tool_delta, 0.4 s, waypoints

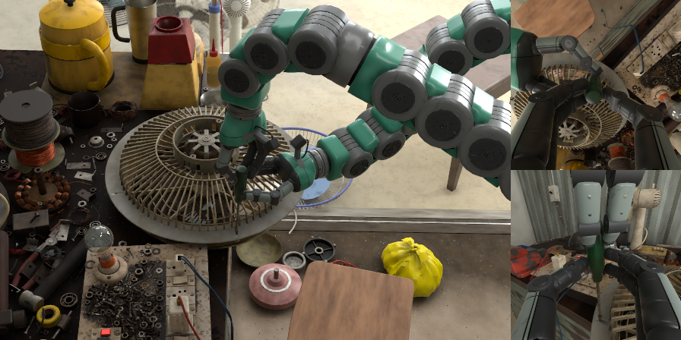R 4 976 1016, -87 -3 -49, -49 -3 87, 18, tips 0 -17 145, 12 18 147, -12 18 146. L -4 932 1011, -4 100 2, -75 -2 -66, 16, tips 0 17 146, 12 -17 147, -12 -16 147. Camera 1163, 2 67 74, 100 -3 0

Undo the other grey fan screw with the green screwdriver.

R500500500500500500485t500516494i500487495m500487495 L500500500500500500484t500479490i500517493m500515494
